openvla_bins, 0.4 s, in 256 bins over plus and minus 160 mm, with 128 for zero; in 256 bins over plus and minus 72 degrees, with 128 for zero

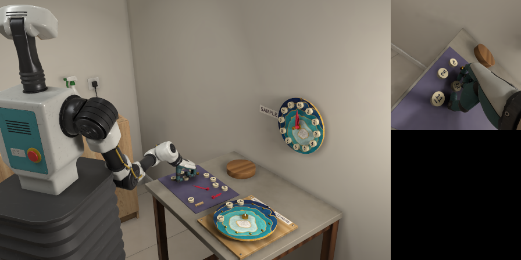R -43 236 1753, 4 91 41, 80 -27 53, 21, tips 17 21 106, 17 72 107, 7 44 74, -10 40 66, -21 39 60. Base. Camera 1729, -4 -91 -41

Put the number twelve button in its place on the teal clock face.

128 128 128 128 128 128 37 128 132 128 128 124 128 128 128 128 128 128 128 128 128 128 128 128 128
